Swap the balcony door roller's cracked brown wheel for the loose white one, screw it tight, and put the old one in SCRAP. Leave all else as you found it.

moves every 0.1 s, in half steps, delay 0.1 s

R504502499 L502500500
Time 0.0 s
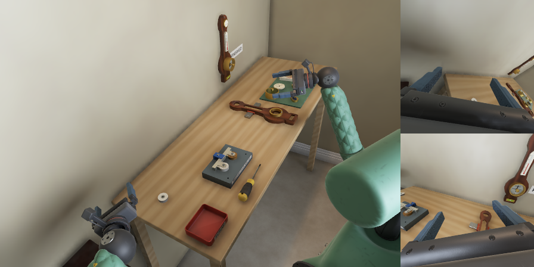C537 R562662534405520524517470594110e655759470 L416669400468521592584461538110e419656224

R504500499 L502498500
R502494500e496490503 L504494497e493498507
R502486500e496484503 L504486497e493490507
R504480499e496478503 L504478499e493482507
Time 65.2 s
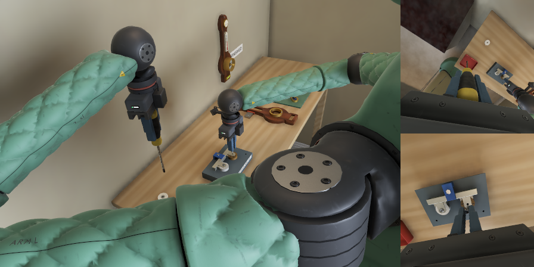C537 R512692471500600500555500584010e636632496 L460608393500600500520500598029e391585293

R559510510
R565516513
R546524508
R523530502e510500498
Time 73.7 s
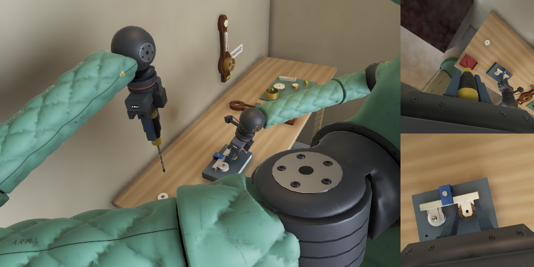C537 R511702472467592521555500584037e651640491 L460608393500600500520500598029e391585293

R502500500500500500490
hold
hold
hold
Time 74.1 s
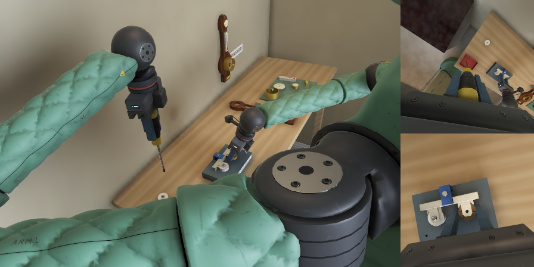C537 R511702472467592521555500584037e651640491 L460608393500600500520500598029e391585293

hold
R513502494
R522502486
R529500481
R533500480
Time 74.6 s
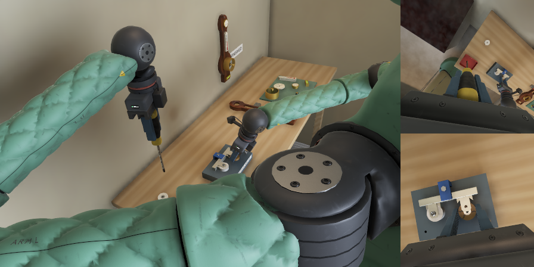C537 R514702470467592521555500584037e653640490 L460608393500600500520500598029e391585293

R529502483
R522498486
R513480492e503484508
R507460491
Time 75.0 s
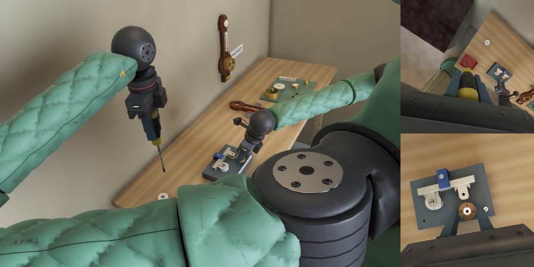C537 R519701467467592521555500584037e658640489 L460608393500600500520500598029e391585293

R498444476500496500500
R486438454500492500500
R469460426500488500500
R456490408500486500500e419522504
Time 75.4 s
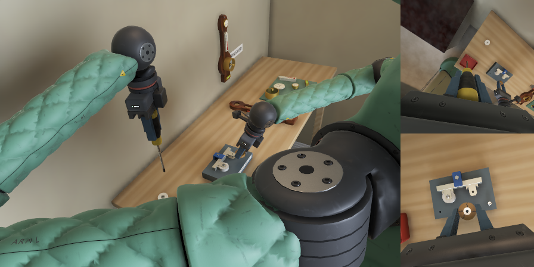C537 R517689460466592520552500586037e656637491 L460608393500600500520500598029e391585293

R448502401500484500500e409528500
R448504401500482500500e408530494
R451506403500482500500e409530489
R450506399500482502500e404530484
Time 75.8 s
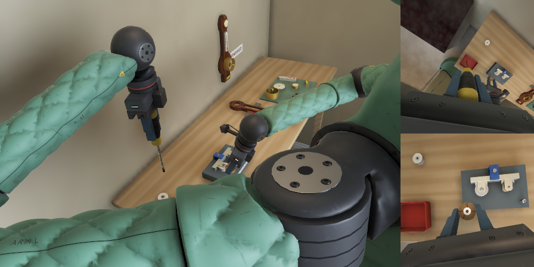C537 R506690438464592516540500592037e638643491 L460608393500600500520500598029e391585293

R450504401500484502500e406528482
R450504401500484500500e403526478
R451504403500482500500e404524476
R450506401498482500500e406524472
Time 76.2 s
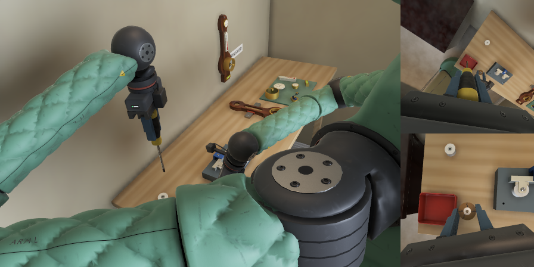C537 R494690417462592512528500596037e617650487 L460608393500600500520500598029e391585294

R454510409498484500500e413522468
R459516418500486500500e423520467
R477526449500492502500e457516477
R494530479
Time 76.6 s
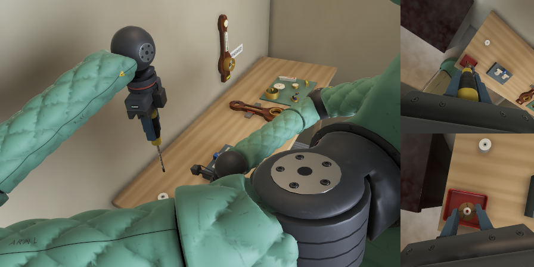C537 R483694397461592507517500599037e596656479 L460608393500600500520500598029e391585294

R503524493
R504508499500500500500
hold
R500500500
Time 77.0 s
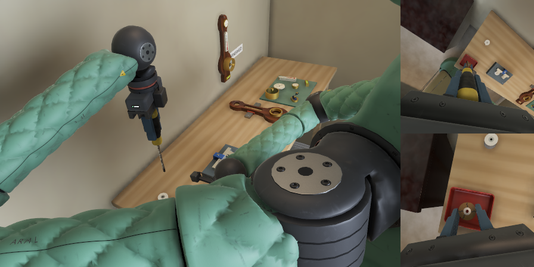C537 R483697396461592507517500599037e597657478 L460608394500600500520500598029e391585294

hold
hold
R504518501
R502536502
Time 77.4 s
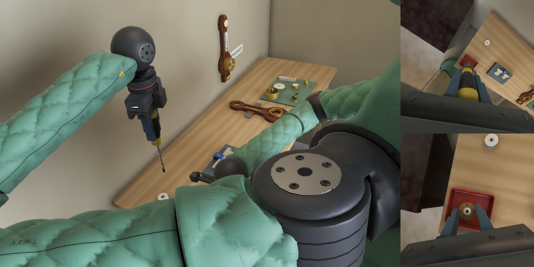C537 R483697396461592507517500599037e596657478 L460608393500600500520500598029e391585294

R502544502
R502542500
R504534499
R504526499500500500517
